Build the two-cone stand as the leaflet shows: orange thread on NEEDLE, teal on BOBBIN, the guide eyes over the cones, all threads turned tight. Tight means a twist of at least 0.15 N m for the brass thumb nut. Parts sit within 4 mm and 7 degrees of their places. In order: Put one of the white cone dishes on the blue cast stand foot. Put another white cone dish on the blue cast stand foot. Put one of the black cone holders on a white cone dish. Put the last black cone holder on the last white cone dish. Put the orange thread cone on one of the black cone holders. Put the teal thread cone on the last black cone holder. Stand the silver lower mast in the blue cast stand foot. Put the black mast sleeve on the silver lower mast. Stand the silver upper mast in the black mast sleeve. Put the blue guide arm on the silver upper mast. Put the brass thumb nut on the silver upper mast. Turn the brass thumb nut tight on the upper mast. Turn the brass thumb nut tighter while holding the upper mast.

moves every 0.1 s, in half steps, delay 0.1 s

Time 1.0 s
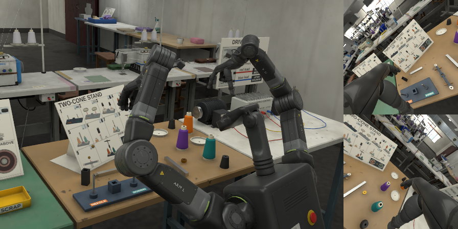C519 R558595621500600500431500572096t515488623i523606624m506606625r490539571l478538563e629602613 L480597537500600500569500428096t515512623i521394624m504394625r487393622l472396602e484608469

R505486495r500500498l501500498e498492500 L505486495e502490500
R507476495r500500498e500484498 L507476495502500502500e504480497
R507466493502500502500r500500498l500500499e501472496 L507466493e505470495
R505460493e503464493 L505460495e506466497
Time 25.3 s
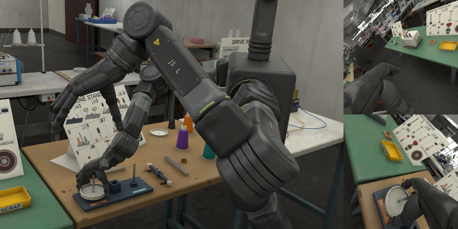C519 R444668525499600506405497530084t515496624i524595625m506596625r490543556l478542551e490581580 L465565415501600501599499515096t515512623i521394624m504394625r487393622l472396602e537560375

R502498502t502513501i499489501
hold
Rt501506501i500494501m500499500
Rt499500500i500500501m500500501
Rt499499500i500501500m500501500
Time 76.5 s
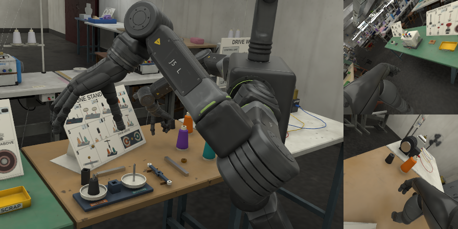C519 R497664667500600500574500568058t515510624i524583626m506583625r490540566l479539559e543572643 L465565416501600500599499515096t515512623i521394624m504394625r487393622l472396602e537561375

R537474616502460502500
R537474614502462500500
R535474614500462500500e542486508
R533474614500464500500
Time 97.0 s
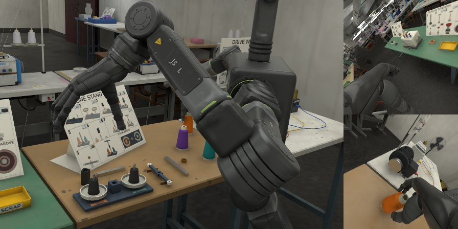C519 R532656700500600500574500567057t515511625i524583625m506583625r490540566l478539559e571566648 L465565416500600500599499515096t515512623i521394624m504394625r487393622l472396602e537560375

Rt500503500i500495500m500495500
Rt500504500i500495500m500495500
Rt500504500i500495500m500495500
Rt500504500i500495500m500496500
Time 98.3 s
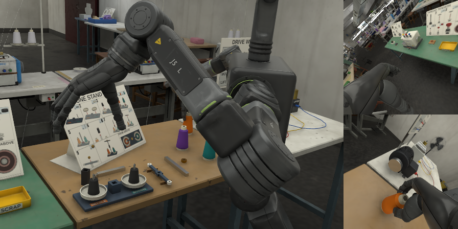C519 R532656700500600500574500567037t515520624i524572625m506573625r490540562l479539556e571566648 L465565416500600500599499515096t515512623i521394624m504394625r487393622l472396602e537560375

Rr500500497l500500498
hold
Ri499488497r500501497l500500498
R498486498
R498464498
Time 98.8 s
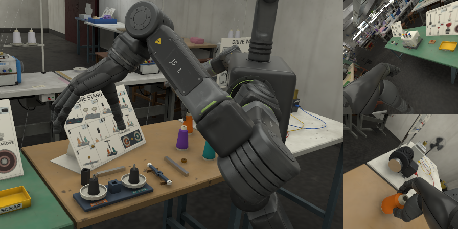C519 R532656700500600500574500567037t515520625i524571626m506572625r491540559l479540553e571566648 L465565416500600500599499515096t515512623i521394624m504394625r487393622l472396602e537560375

R487450484500504500500t502523494r499501499l500501499
R473448457500510500500
R453462426500520500500
R437476404500528500500r500501499l500501499
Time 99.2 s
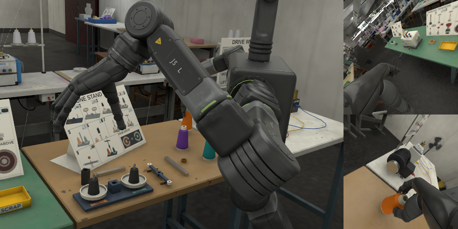C519 R530649697500600500576500565037t515520624i524571626m507572625r490541557l479541552e574566648 L466565416500600500599500515096t515512623i521394624m504394625r487393622l472396602e537560375

R430492393500532500500
R427500391500534498500
R427506390498538498500e419496496
R429508389498540500500e414496493
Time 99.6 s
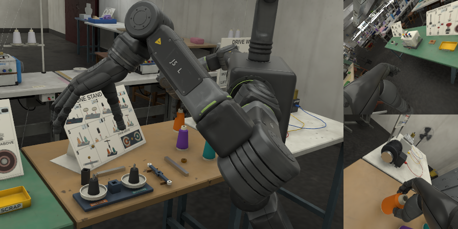C519 R519646678500600501587500549036t515520624i524571626m507572625r490542556l478542551e565565648 L465565416500600500599499515096t515512623i521394624m504394625r487393622l472396602e537560375

R429508389498540500500
R431506391498540500500
R429504389498542500500t503523494m499489496r500501499
R431504391500542500500
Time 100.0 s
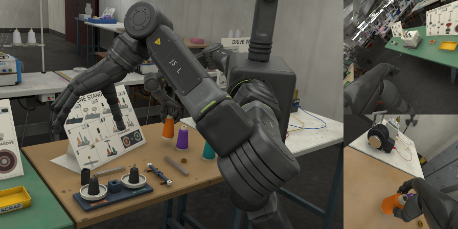C519 R506648657500600500597500526036t515520624i524571626m507572625r490542556l478542551e549565646 L465565416501600500599499515096t515512623i521394624m504394625r487393622l472396602e537560375

R429504391500542500500
R431502391498544500500
R431498389498544500500e426508466
R433494391498544500500
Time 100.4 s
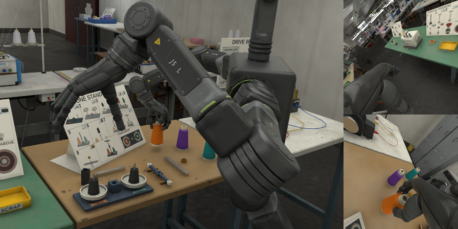C519 R493649637500600501600500498036t516520624i524571626m506572625r490543556l478542551e535568641 L465565416501600500599499515096t515512623i521394624m504394625r487393622l472396602e537560375

R435488390498544500500
R437486390498546500500
R439482390498544502500
R441480389500544502500
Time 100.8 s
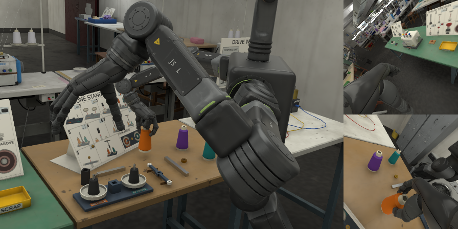C519 R481648616501600500595500470036t516520624i524571626m506572625r490543556l478542551e523569634 L465565415501600500599499515096t515512623i521394624m504394625r487393622l472396602e538560375

R443476389500544502500
R447472389498544500500
R447468387498544500500e463492467
R451468388498542500500e461490465
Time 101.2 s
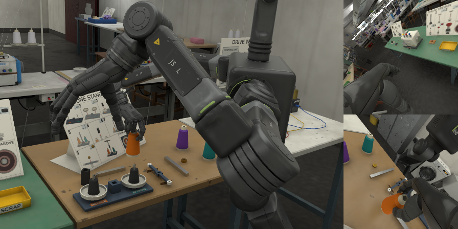C519 R470644594500600501583500444036t516520624i524571626m506572625r490543556l478542551e515570627 L465565415501600500599499515096t515512623i521394624m504394625r487393622l472396602e538560375

R451464388500542502500
R455462387500542502500
R455460387498540502500
R457462387498540502500
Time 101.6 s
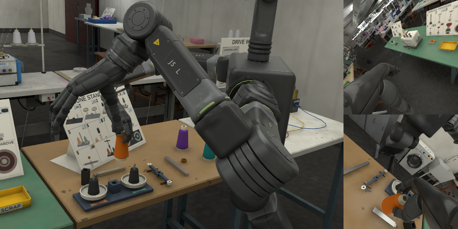C519 R460637573500600501564500423036t516520624i524571626m506572625r490543556l478542551e507568620 L465565415501600501599499515096t515512623i521394624m504394625r487393622l472396602e537561375

R459460387498538502500
R459460387498538500500
R461462385498536500500
R461466385500534500500t501522495
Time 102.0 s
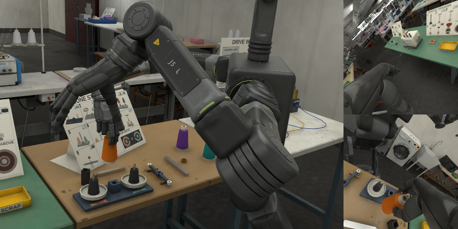C519 R452630551500600500543500410036t516520624i524571626m506572625r490543556l478542551e501566612 L465565415501600501599499515096t515512623i521394624m504394625r487393622l472396602e537560375

R464472394500530502500
R471482411500524502500
R480498436498516502500
R488508461
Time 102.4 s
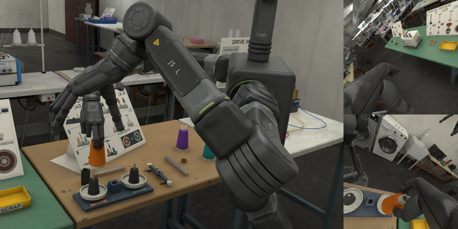C519 R445626530501600501524500403036t516520625i524571626m506572625r490543556l478542551e494564601 L465565415501600501599499515096t515512623i521394624m504394625r487393622l472396602e537560375

R495512481
hold
R500502500
hold
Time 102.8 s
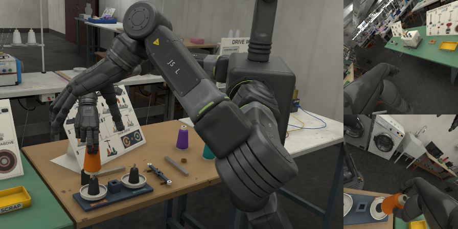C519 R444627525500600500521500402036t516520625i524571626m506572625r490543556l478542551e492565597 L465565415501600501599499515096t515512623i521394624m504394625r487393622l472396602e537560375

R502498502
hold
hold
hold
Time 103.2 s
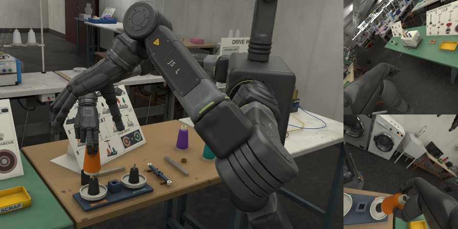C519 R443628524500600500521500402036t516520625i524571626m506572625r490543556l478542551e492565597 L465565415501600501599499515096t515512623i521394624m504394625r487393622l472396602e537560375

hold
hold
R505496503
R507496505
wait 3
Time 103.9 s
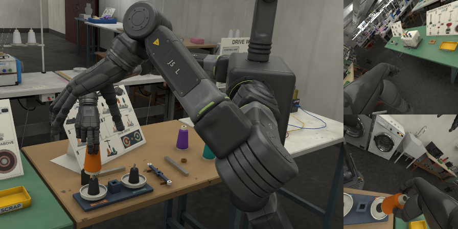C519 R444627525500600500521500402036t516520625i524571626m506572625r490543556l478542551e493565598 L465565415501600501599499515096t515512623i521394624m504394625r487393622l472396602e537560375

R504502501
R506506499502500498500
R506508501t500523495m500490497
R504504501
R502504502
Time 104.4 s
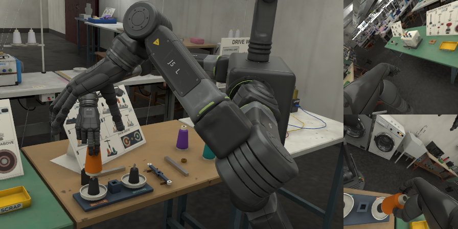C519 R445629525501600501521500402036t516520625i524571626m506572625r490543556l478542551e492565597 L465565415501600501599499515096t515512623i521394624m504394625r487393622l472396602e537560375

R500504502
R502506502
R502506502
R502510502
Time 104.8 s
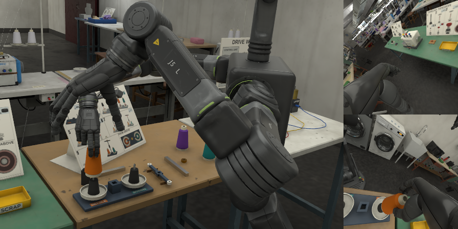C519 R444630525501600501521500402037t515520625i524571626m506572625r490543556l478542551e492566597 L465565415501600501599499515096t515512623i521394624m504394625r487393622l472396602e537560375

R502516502
R502528502
R502538502
R502546502t503523495
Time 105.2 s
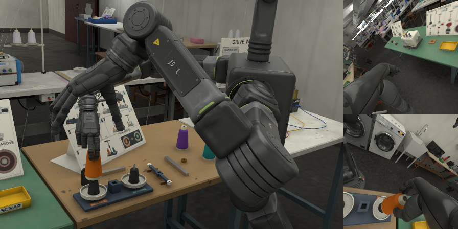C519 R444634525501600501521500402037t515520625i524571626m506572625r490543556l478542551e492568596 L465565415501600501599499515096t515512623i521394624m504394625r487393622l472396602e537560375

R502546502
R502546502
R502544502
R502534502
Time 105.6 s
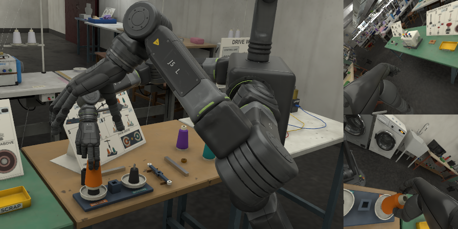C519 R444643525501600501521500402037t516520625i524571626m506572625r490543556l478542551e492573595 L465565415501600501599499515096t515512623i521394624m504394625r487393622l472396602e537560375

R502522502
hold
hold
hold
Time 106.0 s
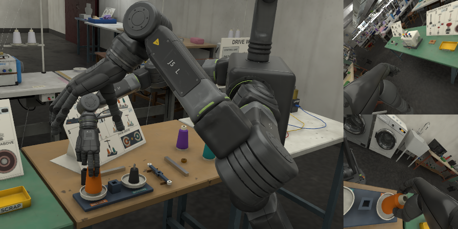C519 R444648525501600501521500402037t516520625i524571626m506572625r490543556l478542551e492576594 L465565415501600501599499515096t515512623i521394624m504394625r487393622l472396602e537560375

R502500502t501512498i499494499m500495499
Rt501500500i500499500m500499500
Rt500499500i500501500m500501500
Rt500499500i500502500m500502500
Rt500499500i500502500m500503500
Rt500498500i500503500m500503500
Rt500493500i500509500m500508500r500498504l500499503
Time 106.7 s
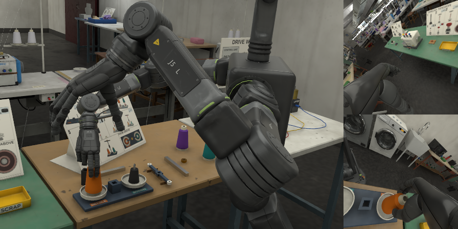C519 R445648525501600501521500402042t516517625i524573626m506575625r490543556l478542551e492576594 L465565415501600501599499515096t515512623i521394624m504394625r487393622l472396602e537560375

Rt499489500i500513500m500512500r500499503
Rt499489500i499513500m500512500r500498507l501498506
Ri499508499r500499504
Rt500497499l500500503
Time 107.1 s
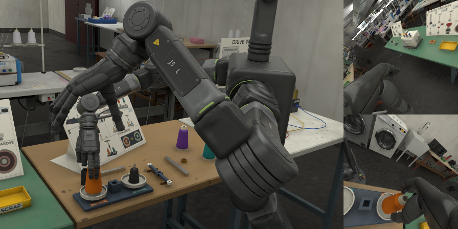C519 R444648525501600501521500402066t515506625i524587626m506587626r490541561l479540556e492576594 L465565415501600501599499515096t515512623i521394624m504394625r487393622l472396602e537560375

Rr500500502l500500502
Rl500500502
Rr500500502
R502486502r500500502
R502468502
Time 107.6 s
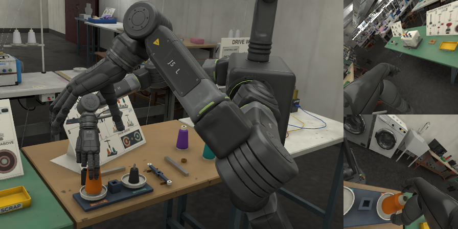C519 R445648525501600501521500402070t515504624i523589625m506589625r490541564l478539559e492576594 L465565415501600501599499515096t515512623i521394624m504394625r487393622l472396602e537560375

R503442504l500500501
R505420507r500500501e500448516
R526426522
R556456550
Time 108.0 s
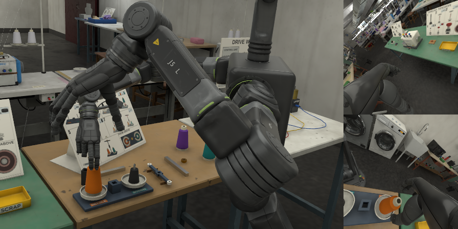C519 R445637525501600501521500402070t515504624i523589625m506589625r490540566l478539560e492571596 L465565415501600501599499515096t515512623i521394624m504394625r487393622l472396602e537560375

R582494575
R591514584498498498500
R591522584498494498500
R593528581500492500500
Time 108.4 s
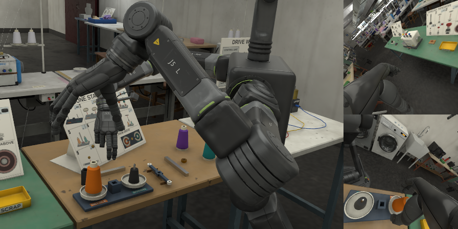C519 R459636539501600500522500402070t515504624i523589625m506589625r490540566l478539560e501566612 L465565415501600501599499515096t515512623i521394624m504394625r487393622l472396602e537560375

R591528580500492500500
R591526582500492500500
R593522585500492498500
R593518585500492498500
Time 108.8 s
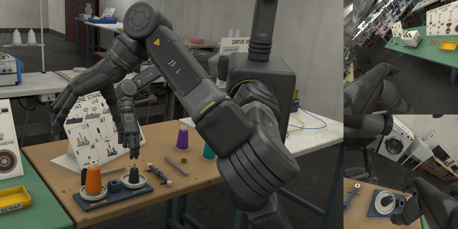C519 R476641554500600500527500404070t515504624i523589625m506589625r490540566l478539560e514567627 L465565415501600501599499515096t515512623i521394624m504394625r487393622l472396602e538560375

R593512585500492498500
R592506586500492500500
R591498584500492500500
R593494583502490500500
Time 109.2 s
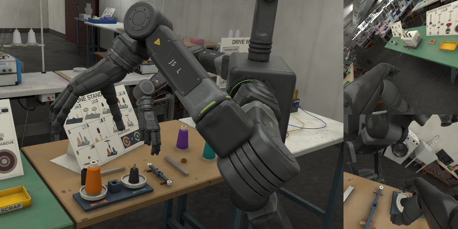C519 R493643570500600500532500405070t515504624i523589625m506589625r490540566l478539560e532567639 L465565415501600501599499515096t515512623i521394624m504394625r487393622l472396602e538560375

R593488585502490500500
R591486584500492500500
R589484584500492498500
R589482584500492498500
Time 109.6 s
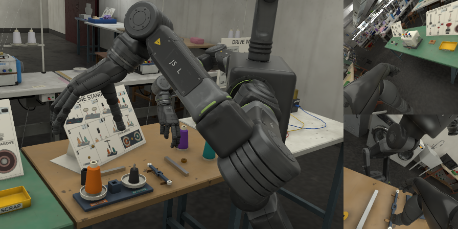C519 R511641586499600500537500407070t515504624i523589625m506589625r490540566l478539560e555566647 L465565415501600501599499515096t515512623i521394624m504394625r487393622l472396602e538560375

R589482584502492498500
R592482586502492500500
R592486586502492498500e622500478
R590488586500492498500e617506473
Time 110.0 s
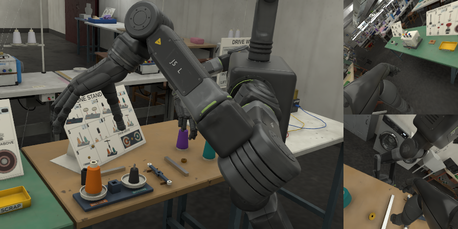C519 R528638602499600500542500409070t515504624i523589625m506589625r490540566l478539560e579565647 L465565415501600501599499515096t515512623i521394624m504394625r487393622l472396602e538560375

R587492584500494498500
R587496584
R582504579502496498500
R569514567
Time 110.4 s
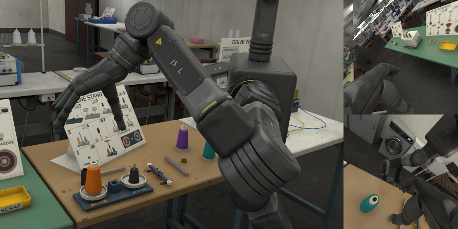C519 R545637617499600499545500411070t515504624i523589625m506589625r490540566l478539560e600565641 L466565415500600501599500515096t515512623i521394624m504394625r487393622l472396602e537560375

R548520550e534500483
R527524532e519504489 Le498500500
R513520516
hold
